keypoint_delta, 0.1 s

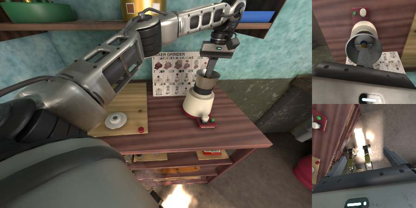R 332 178 72, 0 100 0, 75 0 -66, 110. L 233 205 439, 1 100 0, -97 1 23, 0. Head 42 42. Camera 435, 0 66 75, 100 0 0

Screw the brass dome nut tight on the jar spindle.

R500500501501500499500500499 L500509500496500501504500499 E499500
